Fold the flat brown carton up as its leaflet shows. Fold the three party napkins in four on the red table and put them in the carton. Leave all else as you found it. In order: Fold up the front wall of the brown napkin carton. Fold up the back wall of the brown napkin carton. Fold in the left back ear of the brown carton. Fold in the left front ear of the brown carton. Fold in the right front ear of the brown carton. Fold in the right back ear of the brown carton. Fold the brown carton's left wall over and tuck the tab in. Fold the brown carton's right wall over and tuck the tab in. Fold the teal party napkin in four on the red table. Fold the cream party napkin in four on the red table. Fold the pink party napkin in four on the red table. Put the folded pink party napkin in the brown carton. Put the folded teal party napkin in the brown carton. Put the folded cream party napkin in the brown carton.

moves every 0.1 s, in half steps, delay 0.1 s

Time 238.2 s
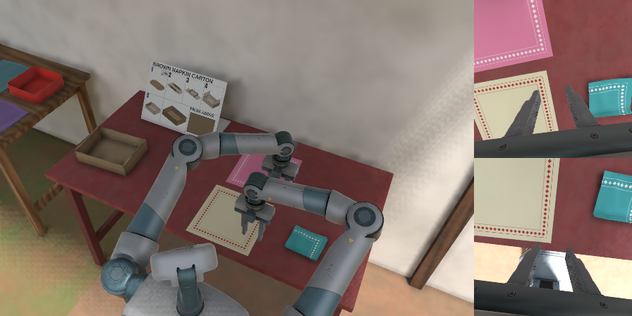C545 R514811466500600500589500455050e589736425 L539811515500600500589500455051e457737493

B501553508
B501544506
B500533505
B500521503
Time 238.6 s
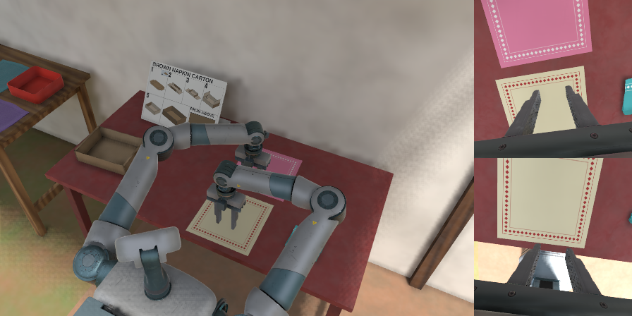C545 R494811476500600500590500457050e570736436 L518811525500600499590499457051e437737502

B500509501
hold
hold
hold
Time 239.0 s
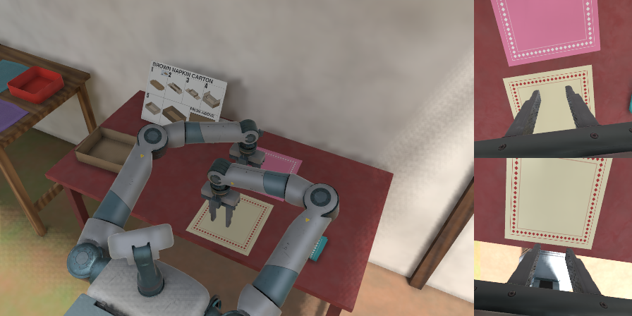C545 R493811476500600500590500457050e568736437 L517811526500600500590500457051e435737503

hold
hold
hold
hold
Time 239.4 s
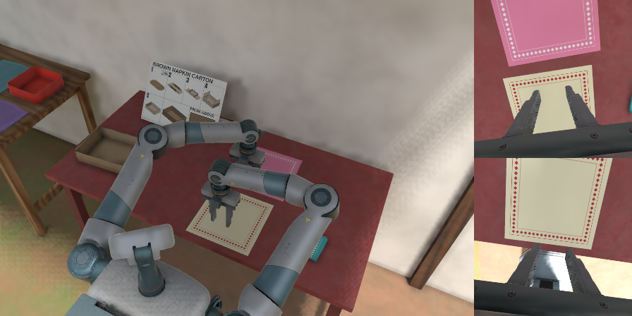C545 R493811476500600500590500457050e568736437 L516811526500600500590500457051e434737503

hold
R496514499 L496514501
R493528502 L492528504
R491546503 L489546507
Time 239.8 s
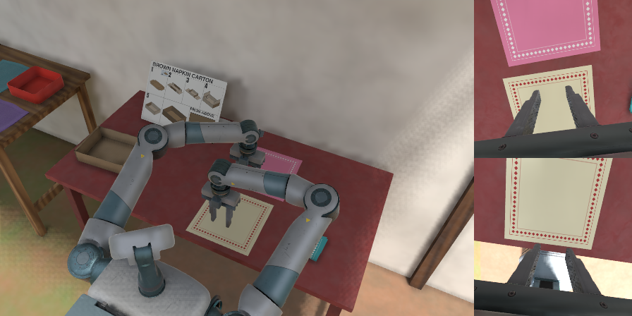C545 R492812476500600500590500457050e568737438 L516813526500600500590500457051e434738503

R489558507 L489556509
R490564505500498500500 L489564509
R490566505 L489566507500498500500
R492568504 L491568508e501534509
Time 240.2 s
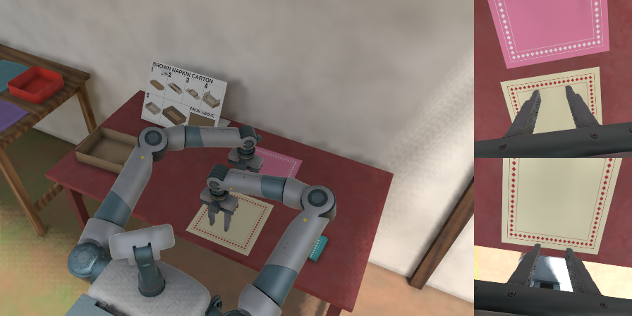C545 R491820478500600500590500457050e567742440 L515821528500600499590500457051e433742505

R495568503 L494566504
R496568501e496534513 L497568501
R496566499 L498566499
R499558497 L498556499
